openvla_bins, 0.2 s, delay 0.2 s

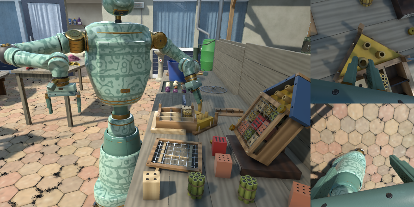R -404 30 933, -2 94 34, -98 5 -18, 110. L 250 -15 1171, 36 93 6, -57 27 -78, 19. Base. Camera 514, 1 -94 -34

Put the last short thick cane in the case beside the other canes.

128 128 128 128 128 128 255 128 131 129 129 127 129 26 128 128 128
